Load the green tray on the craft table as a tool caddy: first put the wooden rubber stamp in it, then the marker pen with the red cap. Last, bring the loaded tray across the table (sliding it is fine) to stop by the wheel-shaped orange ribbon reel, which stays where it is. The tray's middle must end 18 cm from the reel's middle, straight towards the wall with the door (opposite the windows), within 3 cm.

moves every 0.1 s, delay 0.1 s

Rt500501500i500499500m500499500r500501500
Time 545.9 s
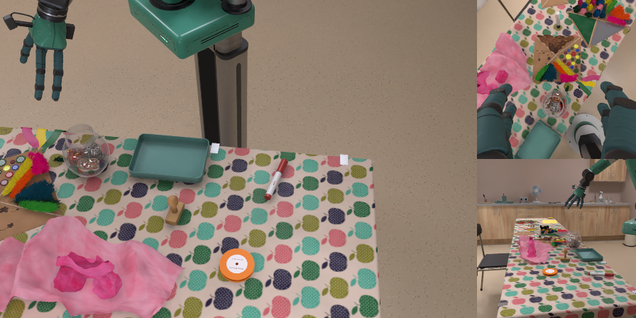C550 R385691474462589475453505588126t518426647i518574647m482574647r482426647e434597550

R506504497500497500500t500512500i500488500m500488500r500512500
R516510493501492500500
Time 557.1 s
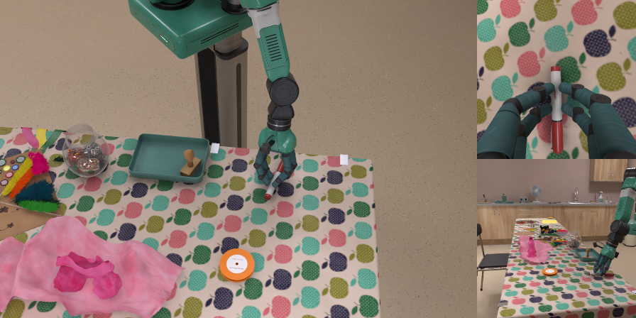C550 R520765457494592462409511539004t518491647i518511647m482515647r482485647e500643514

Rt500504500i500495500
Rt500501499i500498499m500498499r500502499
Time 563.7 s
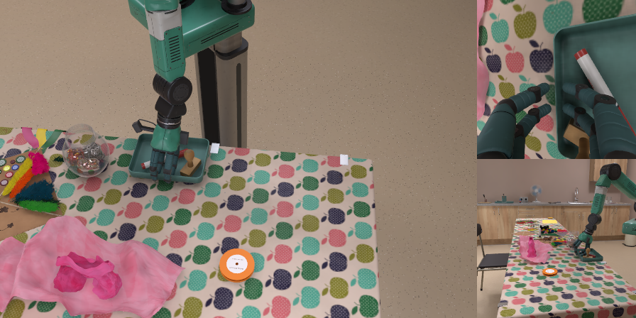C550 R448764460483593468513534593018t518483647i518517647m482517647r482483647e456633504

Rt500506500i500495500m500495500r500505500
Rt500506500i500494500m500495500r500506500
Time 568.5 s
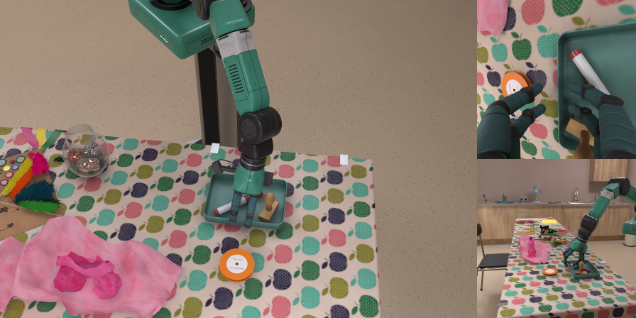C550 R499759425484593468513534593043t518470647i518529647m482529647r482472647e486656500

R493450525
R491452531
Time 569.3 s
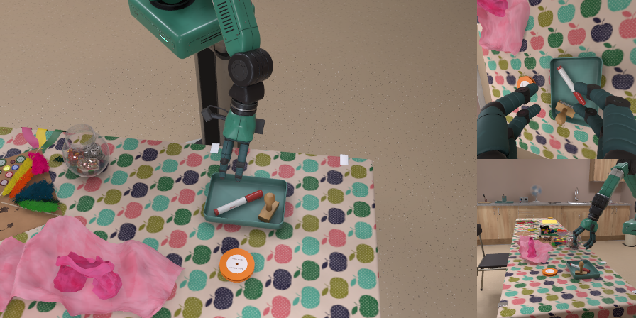C550 R494734441484593468513534593052t518466647i518534646m482534647r482466647e481627514

R500500500
hold
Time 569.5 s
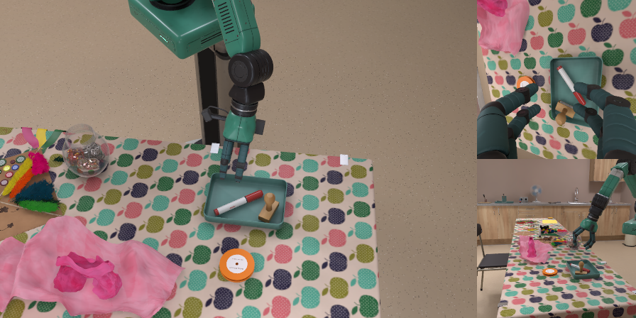C550 R494734441484593468513534593052t518466647i518534646m482534647r482466647e481627514

hold
hold
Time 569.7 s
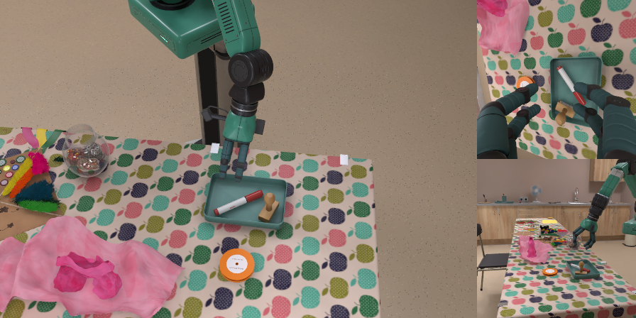C550 R494734441484593468513534593052t518466647i518534646m482534647r482466647e481627514

hold
hold
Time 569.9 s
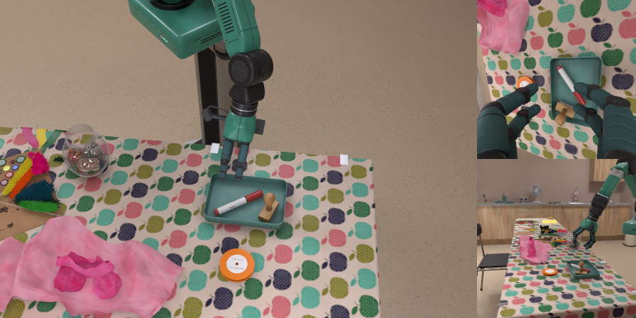C550 R494734441484593468513534593052t518466647i518534646m482534647r482466647e481627514

hold
hold
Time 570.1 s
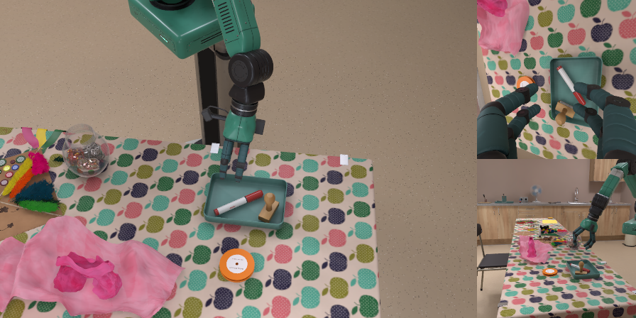C550 R494734441484593468513534593052t518466647i518534646m482534647r482466647e481627514

done
